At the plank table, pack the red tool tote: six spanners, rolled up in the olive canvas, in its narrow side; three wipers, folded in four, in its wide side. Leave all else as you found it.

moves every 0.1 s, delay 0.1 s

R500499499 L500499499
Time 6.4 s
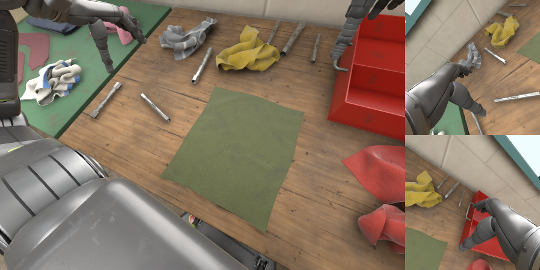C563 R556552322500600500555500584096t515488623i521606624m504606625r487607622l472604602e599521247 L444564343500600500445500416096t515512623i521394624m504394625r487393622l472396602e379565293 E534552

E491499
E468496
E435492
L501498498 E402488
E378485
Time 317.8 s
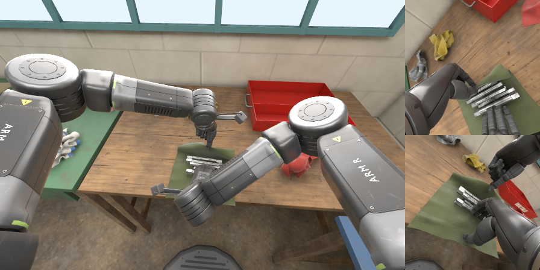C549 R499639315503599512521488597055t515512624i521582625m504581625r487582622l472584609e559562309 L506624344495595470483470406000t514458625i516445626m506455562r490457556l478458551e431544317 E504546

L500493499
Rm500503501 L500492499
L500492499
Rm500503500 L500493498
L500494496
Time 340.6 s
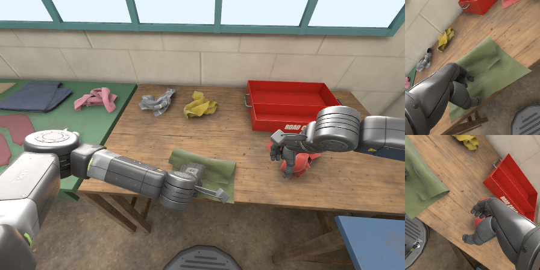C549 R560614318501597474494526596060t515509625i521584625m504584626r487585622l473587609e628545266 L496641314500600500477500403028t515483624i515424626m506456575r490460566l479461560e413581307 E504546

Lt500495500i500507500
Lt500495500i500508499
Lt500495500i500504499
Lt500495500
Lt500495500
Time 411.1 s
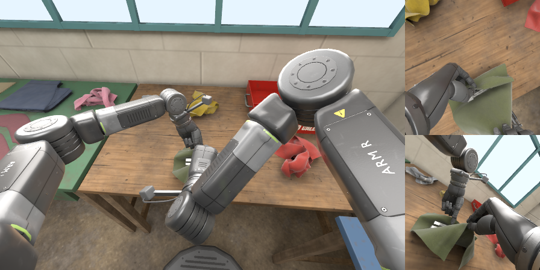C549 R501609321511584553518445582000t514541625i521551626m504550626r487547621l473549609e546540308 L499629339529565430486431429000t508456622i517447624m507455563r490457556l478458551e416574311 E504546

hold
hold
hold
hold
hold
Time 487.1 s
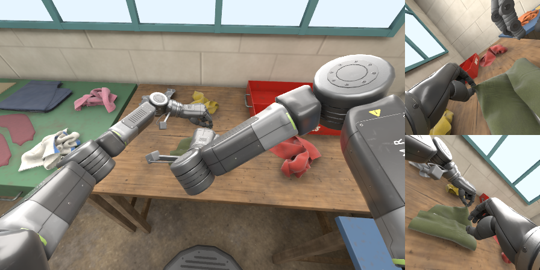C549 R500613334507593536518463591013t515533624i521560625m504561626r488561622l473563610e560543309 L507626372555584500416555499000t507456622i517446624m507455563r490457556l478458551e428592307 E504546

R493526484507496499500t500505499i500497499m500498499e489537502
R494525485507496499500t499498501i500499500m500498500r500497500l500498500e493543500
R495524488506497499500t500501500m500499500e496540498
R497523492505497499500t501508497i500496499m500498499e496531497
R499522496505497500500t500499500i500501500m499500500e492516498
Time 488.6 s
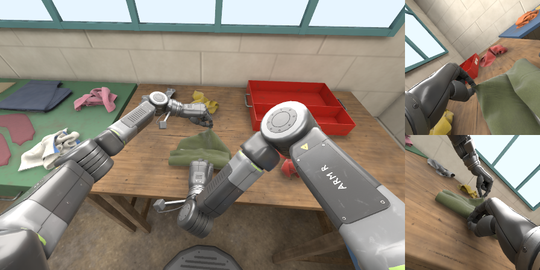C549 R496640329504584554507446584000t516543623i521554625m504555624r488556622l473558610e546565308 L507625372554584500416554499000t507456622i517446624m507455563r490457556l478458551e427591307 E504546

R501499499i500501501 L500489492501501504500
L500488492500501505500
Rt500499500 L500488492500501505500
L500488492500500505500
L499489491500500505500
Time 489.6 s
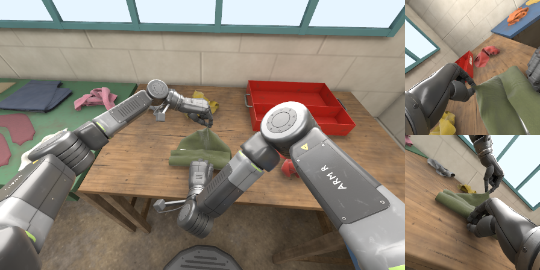C549 R496640329504584554507446584003t515538624i521556626m504556625r488556622l473558610e547565308 L506616364539592499408539501000t507456622i517446624m507455563r490457556l478458551e417584307 E504546

L499492490500500506500
L499491490500501506500
L500491490500501505500
L500493489500501505500e495488502
L500494490500500505500
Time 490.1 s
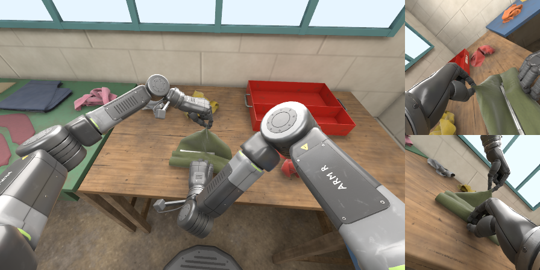C549 R496640329504584554507446584003t515538624i521556626m504556625r488556622l473558610e547565308 L505613359530595499405530502000t507456622i517446624m507455563r490457556l478458551e414579308 E504546

L500494489500500505500
L500495489500500505500
R501499499 L500496489500500505500
L500496489500500505500
L499496489500500505500
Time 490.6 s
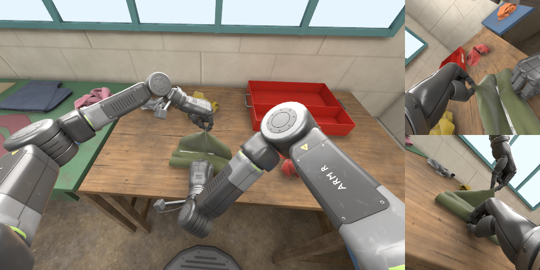C549 R496640329504584554507446584003t515538624i521556626m504556625r488556622l473558610e547565308 L504611354522598499402522502000t507456622i517446624m507455563r490457556l478458551e412575308 E504546

L499496489500500505500
L500496489500500504500
L500496489500500504500
L500497489500500504500
L500498489500500505500
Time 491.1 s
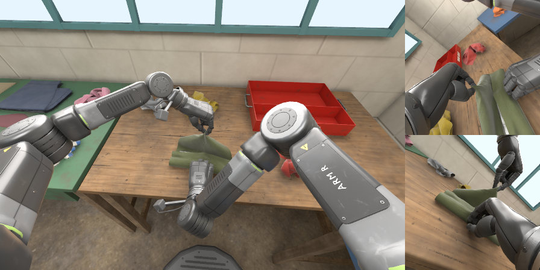C549 R496640329504584554507446584003t515538624i521556626m504556625r488556622l473558610e547565308 L503610349514599499401514502000t507456622i517446624m507455563r490457556l478458551e410571308 E504546

L500498489500500504500
L500499489500500504500
L500499488500500504500
L500499488500500504500
L500499489500500504500
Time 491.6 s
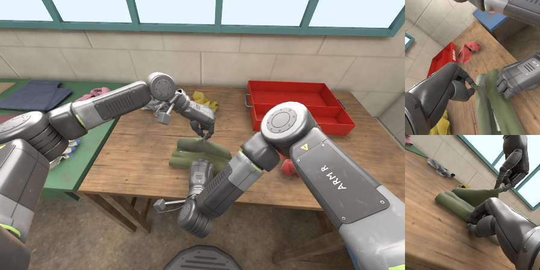C549 R496640329504584554507446584003t515538624i521556626m504555625r488556622l473558610e547565308 L502610344506600500400506502000t507456622i517446624m507455563r490457556l478458551e409569309 E504546

L500499490500501504500
Rm500501500 L500499492500500503500
L501499494500500502500
hold
hold
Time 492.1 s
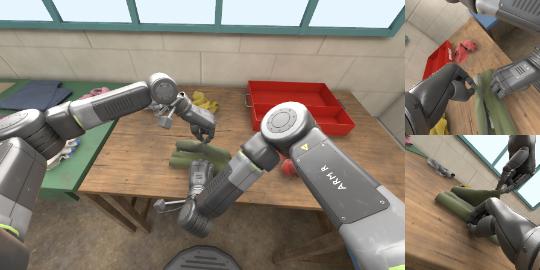C549 R496640329504584554507446584003t515538624i521556626m504555625r488556622l473558610e547565308 L501610340501600500400501502000t507456622i517446624m507455563r490457556l478458551e408568309 E504546

Rm500502501
hold
Rt500499500i500501500m500503501r500501500l500501500
R501498496
R502496493499501500500t500497500i500502500m499505501r500502500l500502500e504504500
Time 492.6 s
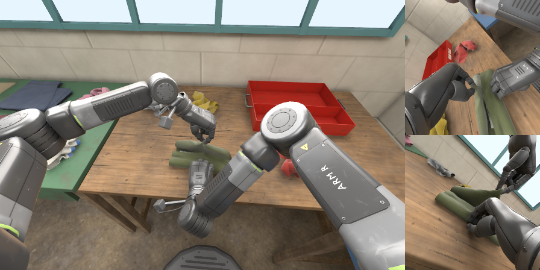C549 R496640329504584554507446584003t515538624i521556626m504556625r488557622l473559610e547565308 L501610340500600500400500502000t507456622i517446624m507455563r490457556l478458551e408568309 E504546

R502494489497502500500i500502500e509507500
R504492487496502501500t500497500i500503500m500502500r500503500l500503500e512508500
R510489486496502501500t500497500i500503500r500503500l500503500e517505500 Le499496500
R517486488496503501500i500503500m501501499r500503500e524503501
R527482491495503501500t500497500i500504500m500503500r500504500l500503500e531494501
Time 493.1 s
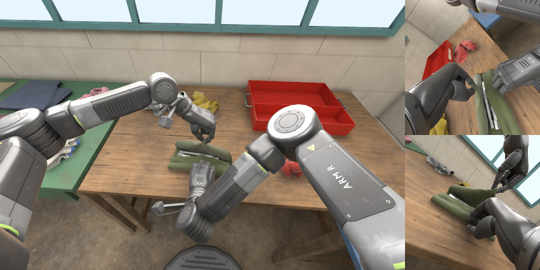C549 R498637323505587550509450586011t515534624i521559625m504560626r488560622l473562610e552567308 L501610340500600500400500502000t507456622i517446624m507455563r490457556l478458551e408567309 E504546

R535480492494504501500i500502500m500502500r500502500e536485501
R538477493494504501500t500496500i500504500m500504500r500504500l499505500e539481499
R536478493494504501500i500502500m500502500r500502500l499503500
R530482495495503500500t501496500i500504500m500504500r500504500l500504500
R523487496496502500500i500502500m500502500r500502500l500502500e521479497
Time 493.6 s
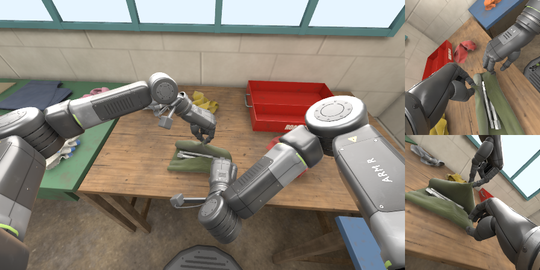C549 R514627319507591540516459590020t514529624i521564625m504564625r488565622l472567610e570560308 L501610340500600500400500502000t507456622i517446624m507455563r490457556l478458551e408567309 E504546

R517491498497502500500t500497500i500503500m500503500r500503500l500502500e512479498 L500499497501500500500
R513493501496501500500t500498500m500502500l500502500e512480497 L499501495503500500500
R517493503494500501500t500497500i500503500m500504500r500503500l500503500e523478493 L498504491504500500500
R524491505493500502500m500502500e535478487 L498505489506500500500
R528489505491500502500t500495500i500505500m500504500r500504500l500504500 L499506487507500500500
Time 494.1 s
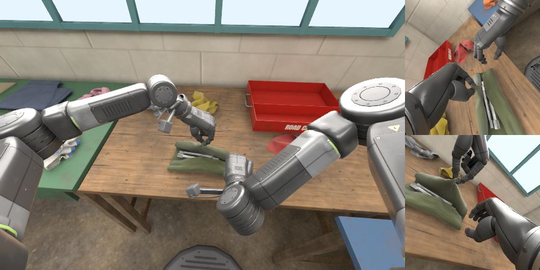C549 R524623319507594533518467593028t515526624i521568625m504569625r487569622l473571610e580550306 L501611338501600503400500502000t507456622i517446624m507455563r490457556l478458551e407567308 E504546

R529488505490500502500t500497500i500502500m500502500r500502500l500502500 L499506486507500500500
R529488506490500502500t500495500i500505500m500505500r500505500l500505500 L498507486507500500500
R526489507491500501500t500498500i500502500m500502500r500502500l500502500 L498507487507500500500
R520490510491500501500t500494500i500506500m500506500r500506500l500506500 L498508488508501500500
R513492512491500502500t500498500i500502500m500502500r500502500l500502500 L498509488508501500500
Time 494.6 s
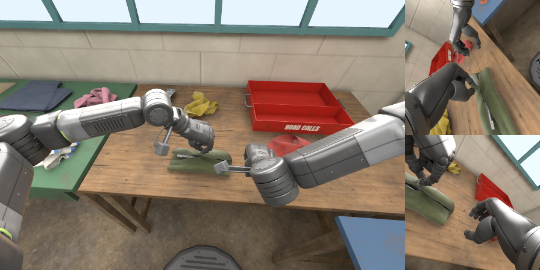C549 R538618321503599516519483597039t515520624i521574625m504574625r487574622l473576610e602538294 L500615332501599516400500502000t507456622i517446624m507455563r490457556l478458551e401569305 E504546

R508494514490500502500t500494500i500506500m500506500r500506500l500506499 L498511488508501500500
R505495515490500502500t500498500i500502500m500502500r500502500l500502499 L498511489509501500500
R502495515491500502500t500493500i500506500m500506500r500506500l500505500 L498511490509502500500
R500495515491500502500t500498500i500501500m500501500r500502500l500502500 L498512489509502499500
R496496514491500501500t500493500i500506500m500506500r500506500l500506500 L498512490509502499500
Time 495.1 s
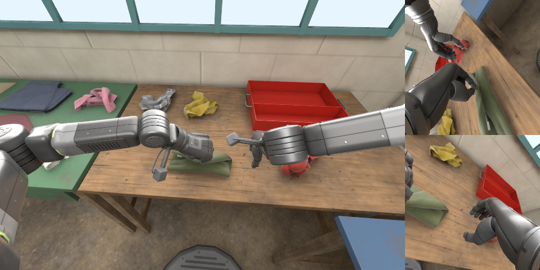C549 R542615328500600499519501598051t515514624i521580626m504580625r487580622l473582609e608533288 L499621328501595531400500505000t507455622i517446624m507455563r490457556l478458551e398572302 E504546

R490497514490499501500t500498500i500502500m500502500r500502500l500502500 L498513491510502499500
R483498514490499502500t500493500i500507500m500507500r500507500l500503500 L499514493510502500500
R479499514490499502500t500498500i500502500m500502500r500502500 L499515494510501500500e497512493
R476500513490498502500t500493500i500506500m500507500r500506500l500505499 L499515495510501499500
R474501512490498502500t501498500i500502500m500502500r500502500l500501500 L499514495510502499500
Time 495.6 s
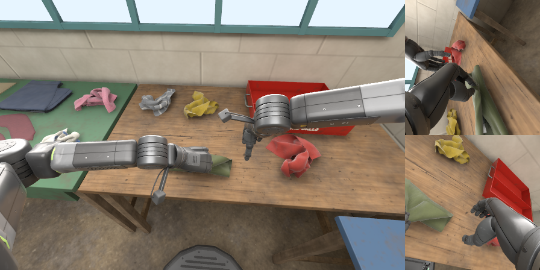C549 R536614336497598480518520596065t514507624i521587626m504587625r487587622l473588609e602532292 L498628324504588547400500508000t507455622i517447624m507455563r490457556l478458551e396579297 E504546

R468503510491498502500t501493500i500507500m500506500r500507499l500505498 L499515495511502499500
R463506507492498501500t500497500i500503500m500502500r500503499l500503499e466505519 L500514497511501499500
R460508505493498501500t500494500i500506500m500506500r500506500l500507497 L499514498511501499500
R461509503494498501500t500497500i500502500m500503500r500502500l500503499 L500512499511501499500
R469507502496499501500t500496500i500504500m500505500r500504500l500503499 L500510499508501499500
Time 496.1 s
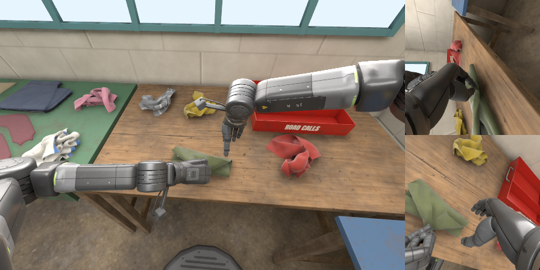C549 R519617340495593464513536592078t515500624i521593626m504593626r487594621l473595607e586535302 L498635324507578562401500510000t507455622i517447624m507455563r490457556l478458551e394588291 E504546

R480504501498499501500 L501506499505501500500
R491501500 L501502499503500500500
R498500499500500500500 L501500499
hold
hold
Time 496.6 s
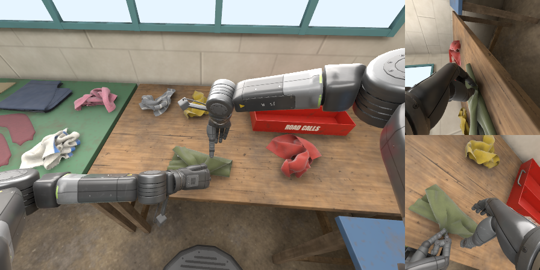C549 R509619341495592460512540591086t515496624i521597626m504598626r487598621l473597606e577538306 L498639324508572569401500511000t507455622i517447624m507455563r490457556l478458551e394592288 E504546

hold
hold
R496501500498501501500m500499500
R491504502496503501500t500501500i500499500r500499500l499501500
R484508504493505501500t500505501
R479511505492506501500t500501500m500499500
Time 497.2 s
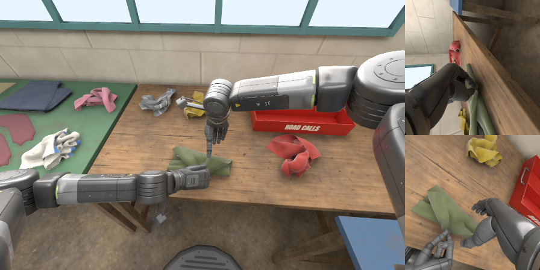C549 R507620342493590457514544589085t515497624i521597626m504597626r487597621l472597606e575540307 L498639324508572569401500511000t507455622i517447624m507455563r490457556l478458551e394592288 E504546

R479513504493506501500t500503501
R483513502495505501500t500508501i499496501m500498500
R489514500497503501500t500501500i499500500m501500500
R494515499498502501500t500505500i500498500m500499500
R496514498t500509500i500495500m500497500
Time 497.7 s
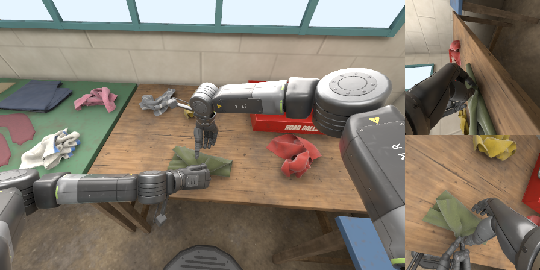C549 R498628343488585448520553582078t515503625i521595626m504596626r487597621l472597606e565548309 L498639324508572569401501511000t507455622i517447624m507455563r490457556l478458551e394592288 E504546

R497513498t500495499i500501499m500500499
R497511496m500501500
R498507495500501500500
R499503495
R500502495
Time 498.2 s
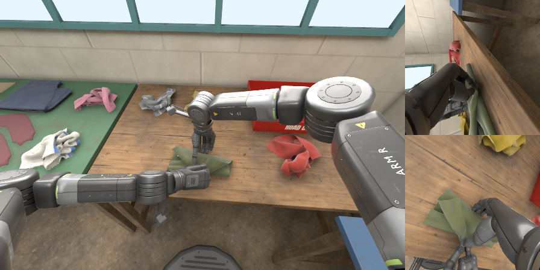C549 R496634342487584447521554581082t515499624i521596625m504596625r487597621l472597606e562552310 L498639324508572569401501511000t507455622i517447624m507455563r490457556l478458551e394592288 E504546

L501499499
hold
hold
Lt510483493i503516492
Lt509487496i502512495
Lt509489496i502511495r500500501l501501501
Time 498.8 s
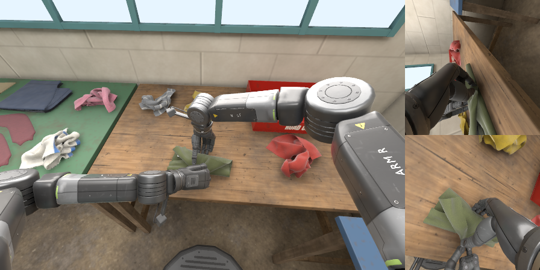C549 R496634341487584448521554581083t515498624i521596625m504596625r487597621l472597606e562552310 L498639324508572569401501511000t507455622i517447624m507455563r490457556l478458551e394592288 E504546

Lt508497499i500505498m500502503r500502503
Lt508506502i499498501m500503507r500501505l501503505
Lt508509503i499495502m499501510r500502505l501502508
Ri500499501 Lt508511502i498492501r500501504
Lt504508501i499493501r500500502
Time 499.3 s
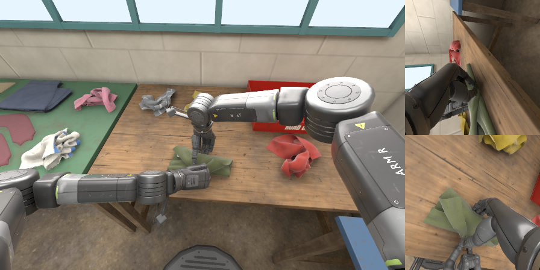C549 R496634341487584448521554581083t515498624i521596625m504596625r487597621l472597606e562552310 L498639324508572569401500511000t514463624i516443625m506458571r490459561l479461557e394592288 E504546

Lt500504500i499497500m500499502r500500502
Rm500499499 Li500499500r500500502
Lt499502500i500497500r500500502
Lr500500502
hold
Ri501499500m500500501 Lr500501501
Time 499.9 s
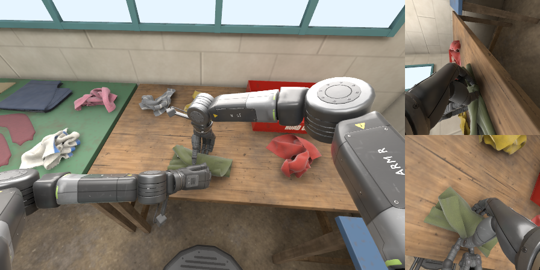C549 R496634341487584448521554581083t515498624i521596626m504596625r487597621l472597606e562552310 L498639324508572569401500511008t515469625i516437626m506456575r490459565l479461559e394592288 E504546

Lt500503500i500497500
Ri501498499 L500499498
L500499495i499497500
Ri500499500 L499498492
Ri499499500 L497497490t500501500
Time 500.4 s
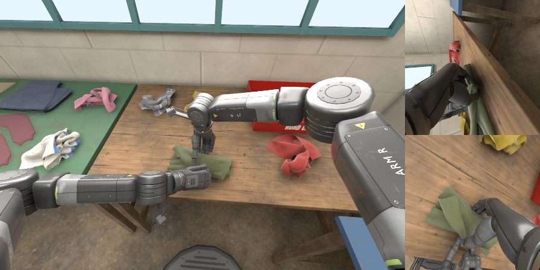C549 R496634341487584448521554581083t515498624i522595625m504596625r487597621l472597606e562552310 L498639323508572569401501511012t515473625i516434626m506456575r490460566l479461559e394592287 E504546

L497497489
L495496489499500500500t500501500i500499500
Ri500500501 L491494490498499499500
L486489492496498498500t500501500i500498500
L481486493494497497500t500501500i500499500
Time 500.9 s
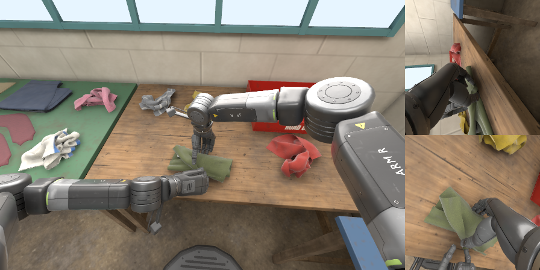C549 R496634341487584448521554581083t515498624i521595625m504596625r487597621l472597606e562552310 L495637318508573568401501511014t515473625i515433626m506456575r490460566l479461559e390592284 E504546

L478483495493496497500t500502500i500498500
L476483496492496497500i500499500
L477483498491495497500
Rm500499500 L479485501489494498500
L482487504486492499500
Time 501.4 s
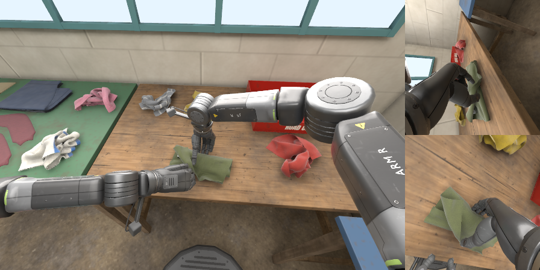C549 R496634341487584448521554581083t515498624i521596626m504596625r487597621l472597606e563552310 L484630316508581558400508503016t515475625i515431626m506456575r490460566l479461559e380581278 E504546

Ri499499500 L483488508485491500500
L483489509484491501500
L483489509484491501500
Ri500499500 L483489509484491501500
L484489509484491501500
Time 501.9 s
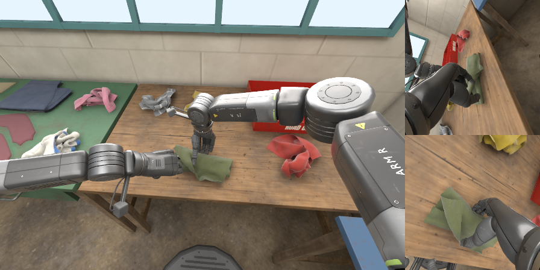C549 R496634341487584448521554581083t515498624i520596626m504596625r487597621l472597606e563552310 L474624319501594535401506486017t515475625i515431626m506456575r490460566l479461559e376570277 E504546

L483489509484490500500e498484501
L483489509484490500500
L483489510483491501500
L483490509483491501500
Ri501499500 L485491508486492501500
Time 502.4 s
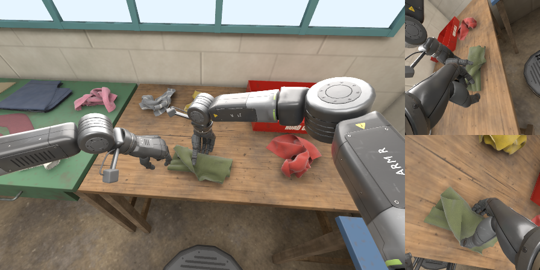C549 R496634341487584448521554581083t515498624i521596625m504596625r487597621l472597606e563552310 L464619323496600506405498468017t515475625i515431626m506456575r490460566l479461559e375563278 E504546

L488492506489493501500
L494494503493496500500
L498497501
hold
hold
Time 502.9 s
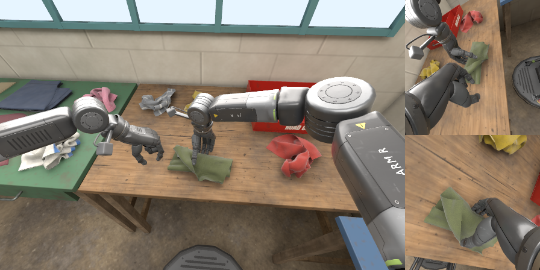C549 R496634341487584448521554581083t515498624i522596625m504596625r487597621l472597606e563552309 L459616326496599488409492460017t515475625i515431626m506456575r490460566l479461559e375561279 E504546

hold
Ri499499500 L501500501498497500500
L501500505496494501500
L500500510493490501500
Rm501499500 L499500514490487501500
L499500516489485500500
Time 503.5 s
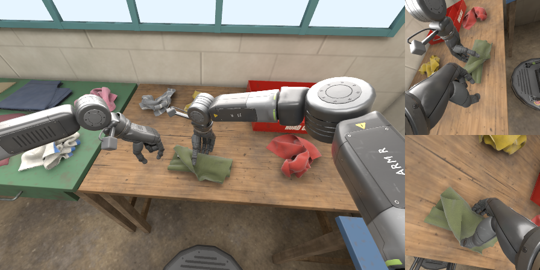C549 R496634341487584448521554581083t515498624i521596625m504596625r487597621l472597606e563552310 L459617328496598482412489454017t515475625i515431626m506456575r490460566l479461559e376562281 E504546

L500500516489485500500t500499500
Rm500499500 L500500515489485501500
L499500515489485501500i499501500
L498500515489485501500
L499500515489485500500i500501500
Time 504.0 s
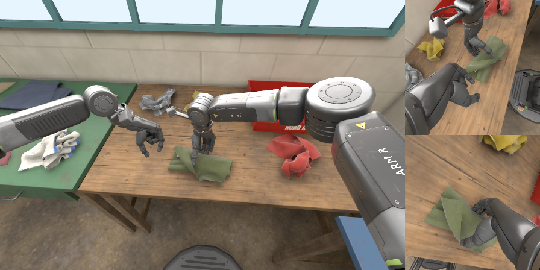C549 R496634341487584448521554581083t515498624i521595625m505596625r487597621l472597606e563552309 L458617336503593462428476435016t515475625i515431626m506456575r490460566l479461559e381563287 E504546

Rm499500500 L499500515489485501500
L499501515489485501500
Ri501500501 L499501515489485501500e510498511
L498501515489485501500t500499500
L499500516490484501500
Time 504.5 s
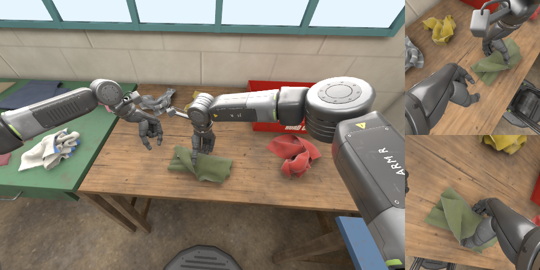C549 R496634341487584448521554581083t515498624i521596625m504596625r487597621l472597606e563552309 L457618344515583446448461425015t515475625i515432626m506456574r490460566l479461559e386563292 E504546

Ri500499500 L500502514490485500500
L505504513489486499500
L510508513489486499500
L516511512490486498500
L520513511491487497500
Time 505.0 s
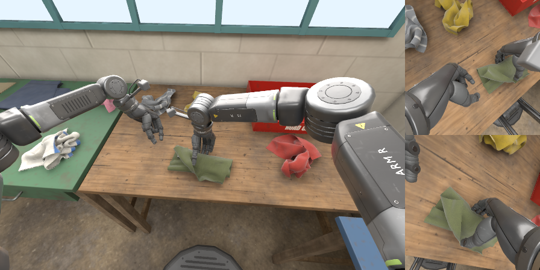C549 R496634341487584448521554581083t515498624i521596626m504596625r487597621l472597606e563552309 L460620351531571437468445423014t515474625i515432626m506456574r490460566l479461559e392565298 E504546

Ri499499499m501500500 L522514510490487496500
L522514510490487496500
L521514509491487496500
L519513507492489497500
L515510501495492498500e509505505
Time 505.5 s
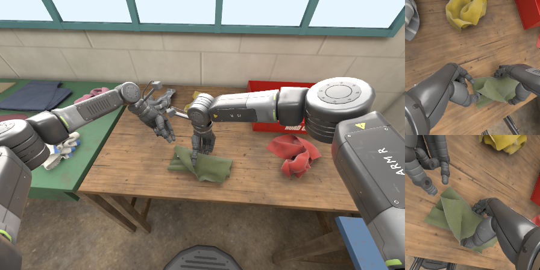C549 R496634341487584448521554581083t515498624i521595625m504596625r487597621l472597606e563552309 L471627357550557435482433428014t515474625i515432626m506456574r490460566l479461559e401571304 E504546

Ri500500501 L511507494497496499500
L507504489
L505502487500499500500
Rm499499501 L502500487
Ri501499500 L501499487
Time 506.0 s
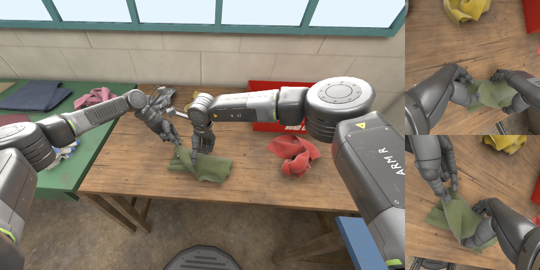C549 R496634341487584448521554581083t515498624i521596626m504596625r487597621l472597606e563552309 L476631355557552436486429431014t515474625i515432626m506456574r490460566l479461559e402573304 E504546

L500499487
Rm500499500 L500498487
L501496489
L502494490
L504492492
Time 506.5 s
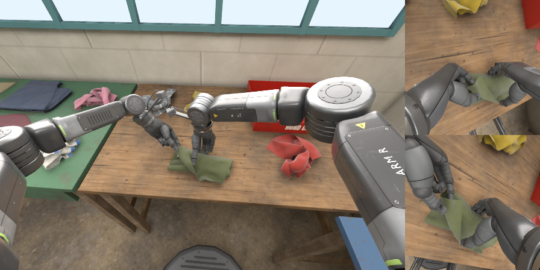C549 R496634341487584448521554581083t515498624i521596625m504596626r487597621l472597606e563552309 L476631349557552436487429430014t515474625i515432626m506456574r490460566l479461559e398572301 E504546

L505490494
Ri499500500 L504489494
L503489494
Rm501499499 L501489493
L500489492
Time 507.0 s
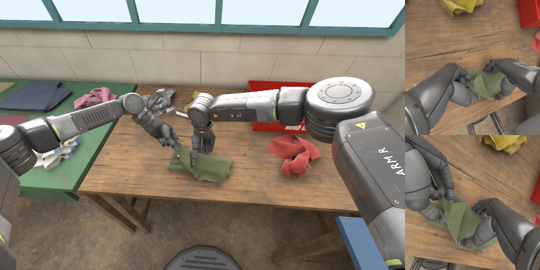C549 R496634341487584448521554581083t515498624i521596625m504596626r487597621l472597606e563552309 L477626346557552436487429431014t515474625i515432626m506456574r490460566l479461559e395570300 E504546

L497491490
L496493489
L494495489
Ri501500500 L494497489
Rm499500501 L493500488
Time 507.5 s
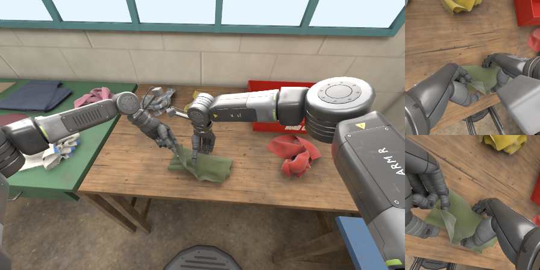C549 R496634341487584448521554581083t515498624i521596625m505595625r487597621l472597606e563552309 L476623341557552436487429430014t515474625i515432626m506456574r490460566l479461559e391569297 E504546

L493501488
L492503489e492497493
L492504489
L492505490
L493506489
